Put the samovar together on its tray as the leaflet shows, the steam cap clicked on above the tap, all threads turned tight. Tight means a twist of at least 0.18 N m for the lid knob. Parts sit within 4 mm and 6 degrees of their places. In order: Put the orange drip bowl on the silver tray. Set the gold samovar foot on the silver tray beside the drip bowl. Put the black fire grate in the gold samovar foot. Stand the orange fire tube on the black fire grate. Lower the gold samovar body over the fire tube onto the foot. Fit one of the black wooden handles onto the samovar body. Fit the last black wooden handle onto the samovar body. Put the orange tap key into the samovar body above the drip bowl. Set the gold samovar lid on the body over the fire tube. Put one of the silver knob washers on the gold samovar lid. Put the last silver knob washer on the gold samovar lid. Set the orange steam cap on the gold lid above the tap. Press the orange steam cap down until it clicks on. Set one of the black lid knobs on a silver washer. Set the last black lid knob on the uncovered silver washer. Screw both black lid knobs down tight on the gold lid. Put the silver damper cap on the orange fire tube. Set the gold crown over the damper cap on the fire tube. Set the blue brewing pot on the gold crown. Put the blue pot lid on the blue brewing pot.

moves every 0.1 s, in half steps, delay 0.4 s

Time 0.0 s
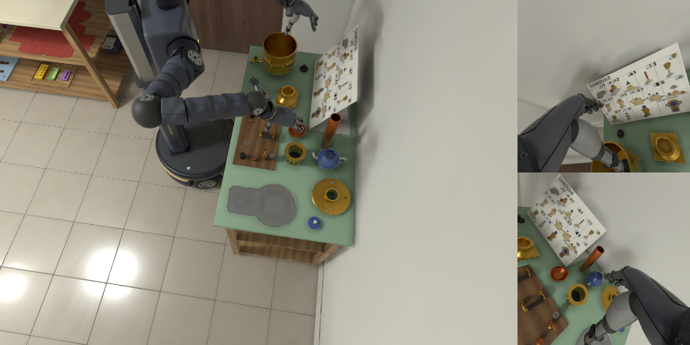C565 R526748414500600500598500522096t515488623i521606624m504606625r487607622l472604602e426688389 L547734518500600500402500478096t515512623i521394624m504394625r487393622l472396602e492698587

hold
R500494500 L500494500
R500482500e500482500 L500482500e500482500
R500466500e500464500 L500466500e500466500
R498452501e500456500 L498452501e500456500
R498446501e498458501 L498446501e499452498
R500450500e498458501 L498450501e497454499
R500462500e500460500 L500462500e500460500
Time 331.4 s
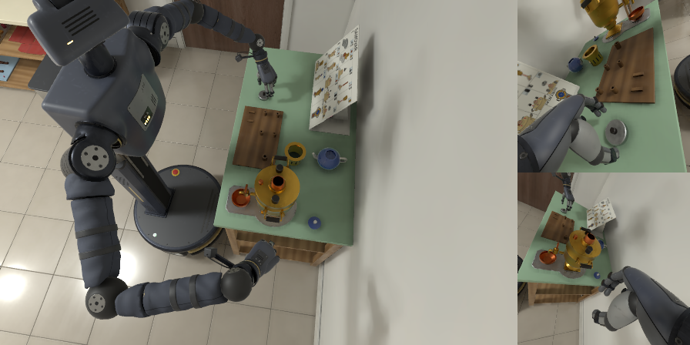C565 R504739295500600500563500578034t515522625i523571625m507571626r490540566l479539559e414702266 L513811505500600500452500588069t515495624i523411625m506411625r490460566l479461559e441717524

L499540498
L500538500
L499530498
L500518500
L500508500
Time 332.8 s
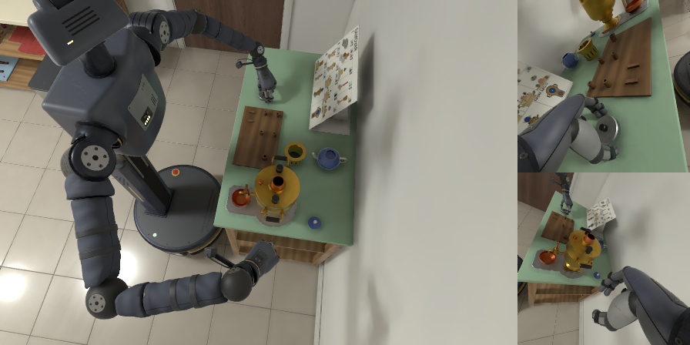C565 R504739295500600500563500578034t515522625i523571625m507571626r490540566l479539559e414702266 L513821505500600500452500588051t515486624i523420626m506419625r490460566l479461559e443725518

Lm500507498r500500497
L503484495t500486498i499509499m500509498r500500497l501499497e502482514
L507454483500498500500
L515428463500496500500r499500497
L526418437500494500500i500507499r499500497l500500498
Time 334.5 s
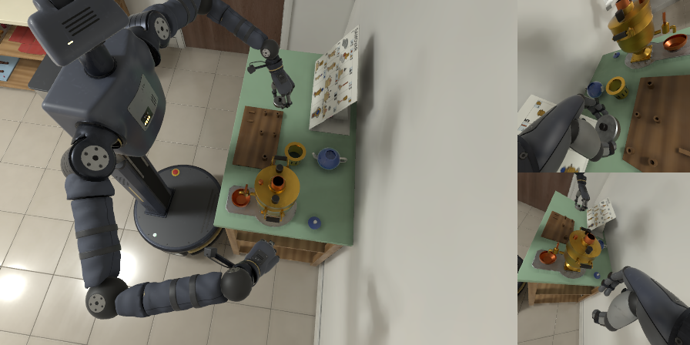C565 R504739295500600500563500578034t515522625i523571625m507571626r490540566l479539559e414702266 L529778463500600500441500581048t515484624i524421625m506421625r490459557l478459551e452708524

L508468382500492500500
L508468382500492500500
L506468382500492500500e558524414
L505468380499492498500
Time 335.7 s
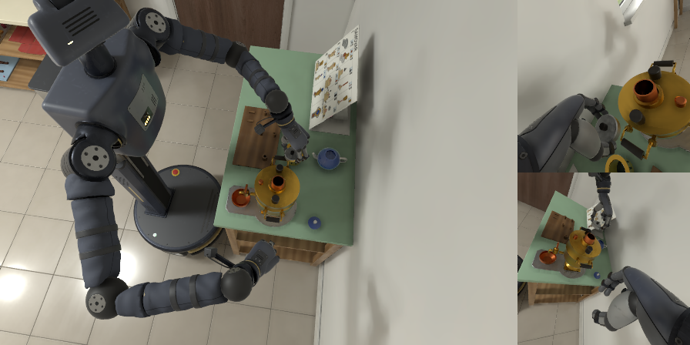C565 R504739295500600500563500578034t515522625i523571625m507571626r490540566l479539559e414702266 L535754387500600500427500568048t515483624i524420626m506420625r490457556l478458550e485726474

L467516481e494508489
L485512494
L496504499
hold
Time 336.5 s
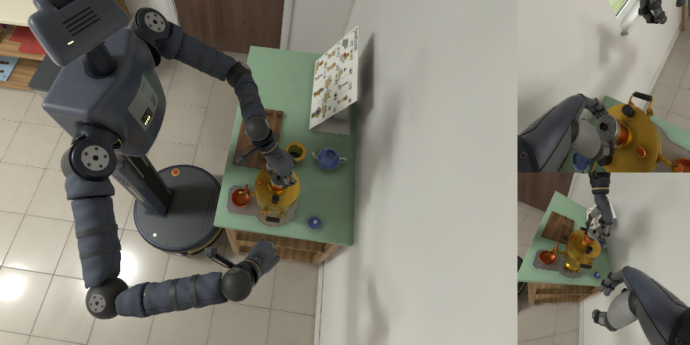C565 R504739295500600500563500578034t515522625i523571625m507571626r490540566l479539559e414702266 L521751363501600500422501563048t516483624i524420626m506420625r490457556l478458550e487727454

hold
L503508501498500501500
L503518501
L501520502
L500518500
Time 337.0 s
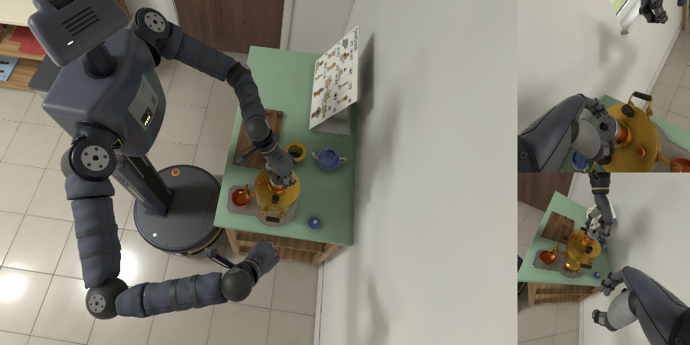C565 R504739295500600500563500578034t515522625i523571625m507571626r490540566l479539559e414702266 L521751364500600500422500562048t516483624i524420626m506420625r490457556l478458550e487727454

L500516500
L500514500
hold
L498502501
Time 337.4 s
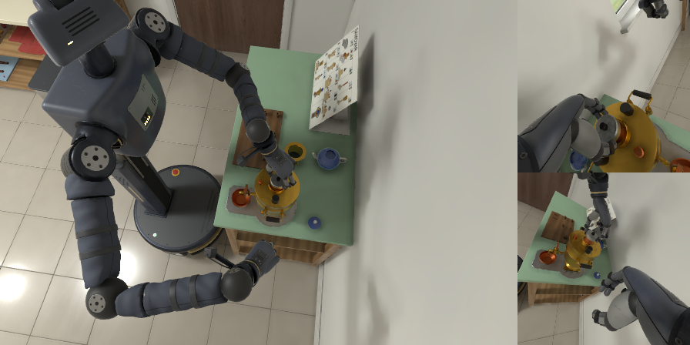C565 R504739295500600500563500578034t515522625i523571625m507571626r490540566l479539559e414702266 L522755364499600499422500562048t516483624i524420626m506420625r490457556l478458550e486729455

hold
hold
Lt500489498i499506499m500506499
Lt500496500i500502500m500502500
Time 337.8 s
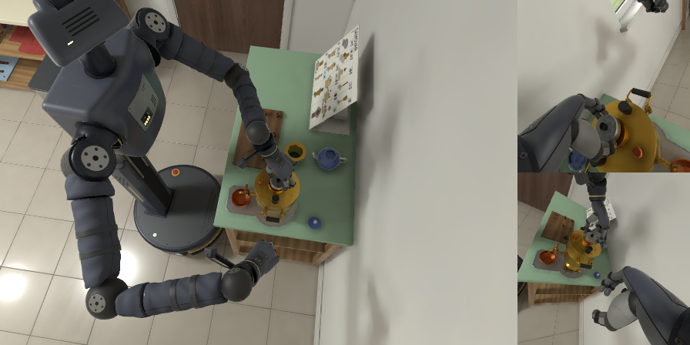C565 R504739295500600500563500578034t515522625i523571625m507571626r490540566l479539559e414702266 L522756364500600500422500562048t516483624i524420626m506420625r490457556l478458550e485729455

Lt500501500i500499500m500499500
Lt500502500i500498500m500498500
Lt500503500i500496500m500496500
Lt500504500i500495500m500496500
Lt500508500i500494500m500494500r500500503l500501503
Lm500496500r500501504
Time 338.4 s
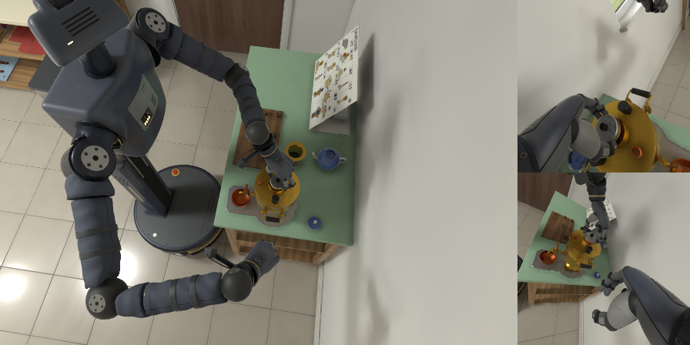C565 R504739295500600500563500578034t515522625i523571625m507571626r490540566l479539559e414702266 L521756364500600499422500562052t515486625i524419626m506419626r490457556l478458550e485730455

Lr500502507l501502506
Lr500501504l500501503
L500498500r500500504
L500482500r500500502l500500502
L500466500r500500502
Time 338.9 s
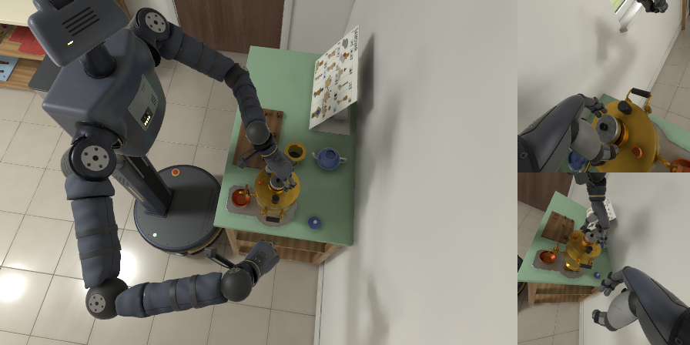C565 R504739295500600500563500578034t515522625i523571625m507571626r490540566l479539559e414702266 L521756364500600499422500562065t515493625i524413626m506413626r490458559l478459553e485730455

L501460502r500500502
L501464502r500500502l500500502
L500480500r500501501
Lr500501501l501500501
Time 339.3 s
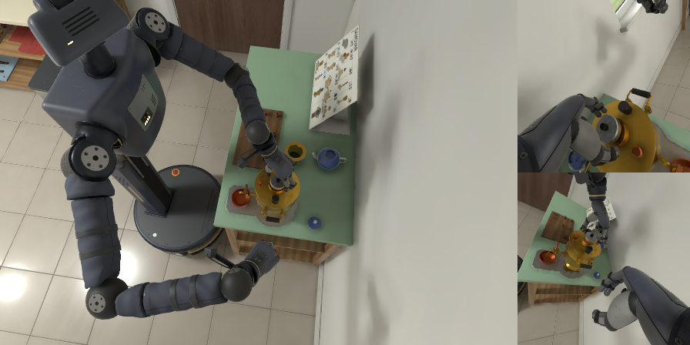C565 R504739295500600500563500578034t515522625i523571625m507571626r490540566l479539559e414702266 L521755364499600499422500562066t515494625i524412626m506413626r490459563l478460556e485729455

L500498500l501500501
hold
hold
hold
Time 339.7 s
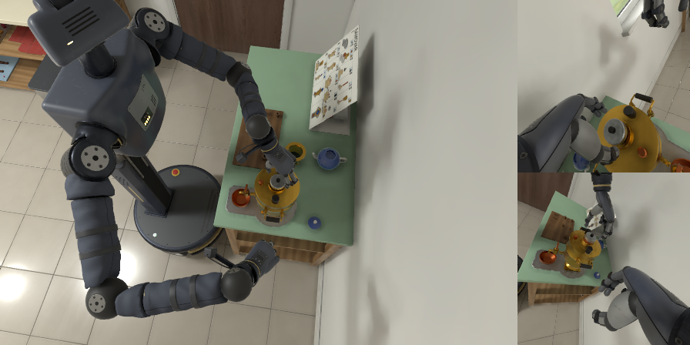C565 R504739295500600500563500578034t515522625i523571625m507571626r490540566l479539559e414702266 L521748364499600499422500562066t515494625i524412626m506413626r490459566l478460559e487727454

Lt500501500i500498499
Lt500511500i499487497m500492499r499500506l500501501
Lt500527495i498473491m499479495r498492526l500501515
Lt500536486i497464484m498468489r496456547l497481540
Lt500530485i498474487m498465484r494419535l492439540
Lt499518487i499483489r499419512l488417511
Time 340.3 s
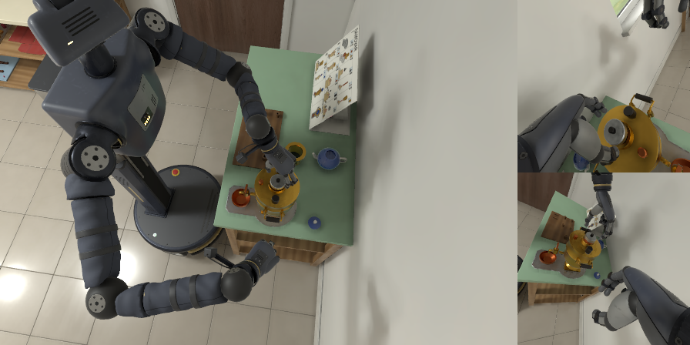C565 R504739295500600500563500578034t515522625i523571625m507571626r490540566l479539559e414702266 L521748364500600499422500562067t515494625i524411625m506413625r490460566l479460560e487726454

Lt500508492r501454495l493435488
Lr503485494l499471482
Lr501493496l501491491
L506510517500502500500t500492506i500508507m500509507r500505505l503508508
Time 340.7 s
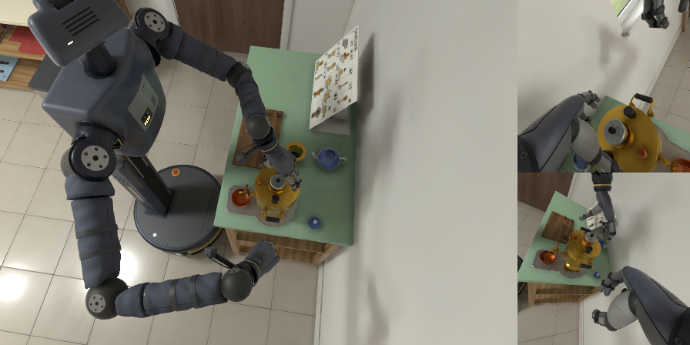C565 R504739295500600500563500578034t515522625i523571625m507571626r490540566l479539559e414702266 L521748364500600499422500562096t515531612i521376611m505377613r485404616l474426606e487726454

L518530542t500488509i500512510m500512510r500510508l502508508
L529544570498504501500t500488509i500511509m500512509r500511509l502510510
L539546593500506500500t500491506i500512508m500512508r500511508l500505504
L544546603500506500500m500505503r500504503l500504503
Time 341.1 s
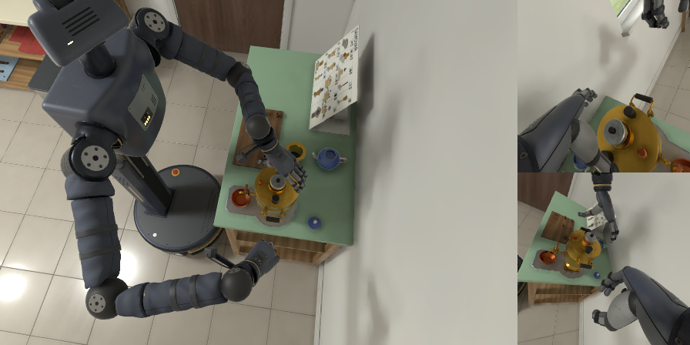C565 R504739295500600500563500578034t515522625i523571625m507571626r490540566l479539559e414702266 L522748364500600499422500562096t516536607i521371607m504370609r488372607l470378587e487727455

L544548603500506500500t500496502i500505503m500505503r500505503e479494589
L541556600500506500500t500497502i500504502m500503502
L539564594500506500500t500495503i500502502
L536574585500506500500t500501500i500502501
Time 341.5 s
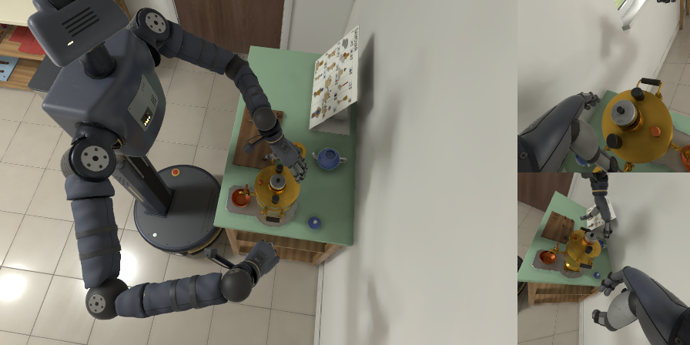C565 R504739295500600500563500578034t515522625i523571625m507571626r490540566l479539559e414702266 L529757380500600500424500565096t515523617i521385618m504385620r488386618l472389598e483729472

L534586577500506500500t500505498i500501501
L529594568502504499500t500499500
L525600563502504499500t500492502i500503501m500501500
L520592548499504498500t500495502i500501500
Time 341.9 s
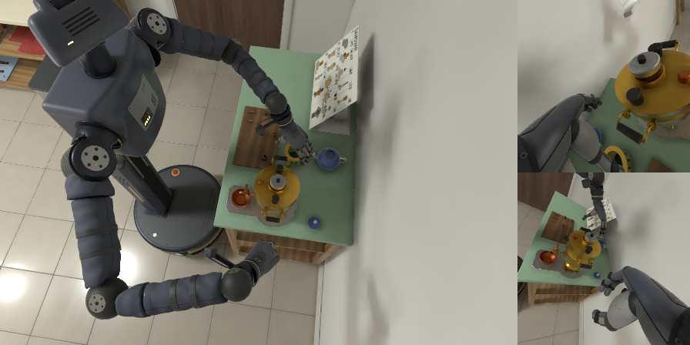C565 R504739295500600500563500578034t515522625i523571625m507571626r490540566l479539559e414702266 L538770401499600499427500569096t515518620i521389622m504389623r488389619l472391599e477728487

L512578530499502498500t500497501i500502500
L504554513500502500500t500495502i500503501m500502501
L501526504t500491503i500505502m500503501
Lt500492502
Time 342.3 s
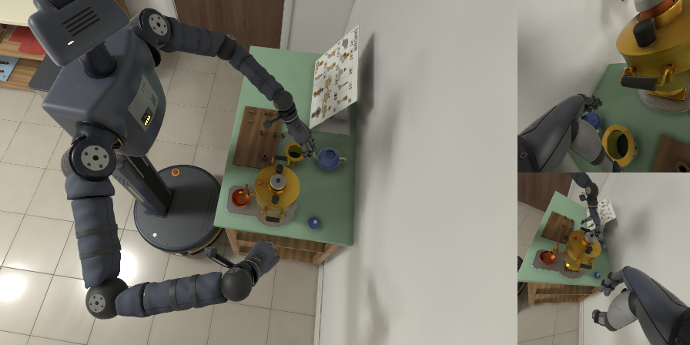C565 R504739295500600500563500578034t515522625i523571625m507571626r490540566l479539559e414702266 L544791416499600500430499571096t516515620i521392623m504389623r488389619l472391599e473731490

L500500500t500506499i500496499m500498500
Li500494498
L500500500
hold
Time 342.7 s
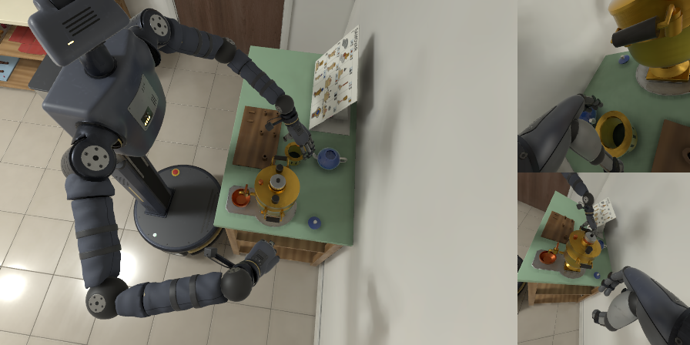C565 R504739295500600500563500578034t515522625i523571625m507571626r490540566l479539559e414702266 L545800419500600500431500572096t516509623i521396624m504392624r488389619l472392599e472732489

hold
L500522500
L500540500
L497542499
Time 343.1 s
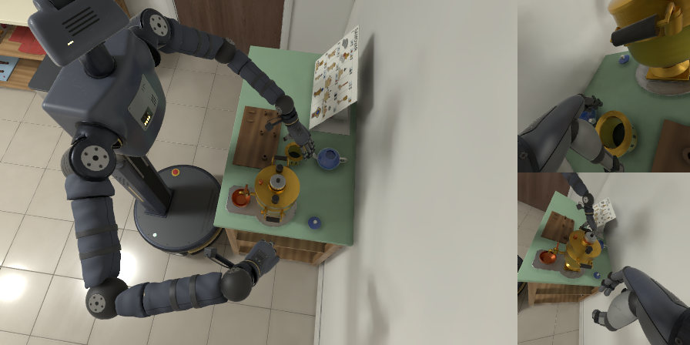C565 R504739295500600500563500578034t515522625i523571625m507571626r490540566l479539559e414702266 L545800419500600500431500572096t516516621i521390622m504390623r488389619l472392599e472732489

L499532498
L500518500
hold
hold
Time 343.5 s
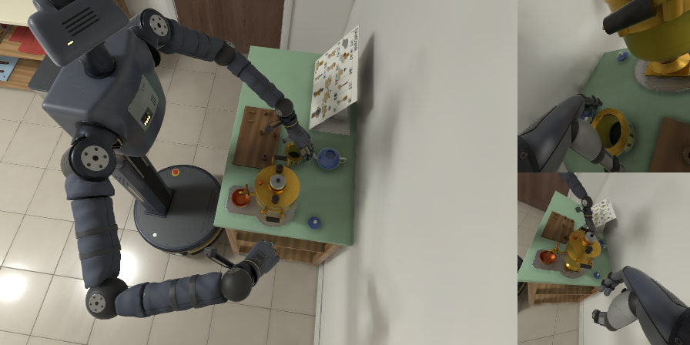C565 R504739295500600500563500578034t515522625i523571625m507571626r490540566l479539559e414702266 L545807418500600500431500572096t516516621i521390622m504390623r488389619l472391599e472734486

hold
hold
hold
L501498502
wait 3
Lt499489503i500508504m500509502r500509502l500508505
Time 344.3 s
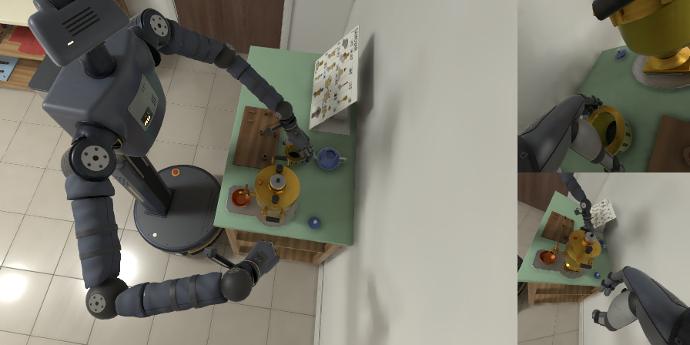C565 R504739295500600500563500578034t515522625i523571625m507571626r490540566l479539559e414702266 L545809418500600500431500572096t516516621i521390622m504390623r488389619l472391599e472735485

Lt499486503i500512503m500513502r500512502l500511507
hold
Lt500495501i500509501m499511501r500511501l501507504
Lt500507498i500502501m499500500r500506500
Lt500501500i500505502m500499500
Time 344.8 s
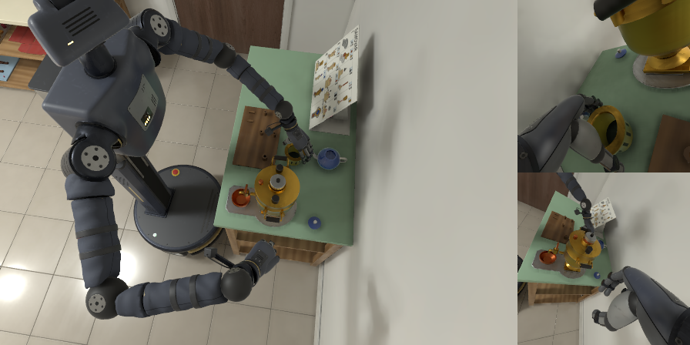C565 R504739295500600500563500578034t515522625i523571625m507571626r490540566l479539559e414702266 L545809419500600500431500572096t515509624i521397625m505397625r488396621l472398603e472735485

Lt501491502i500506502m501500500
L500500500t500487502i500508501m500502500
Lt500486503i499511500m500508500r500501500l500501501
Lt500485504i499514500m500508500r500506500l500505502
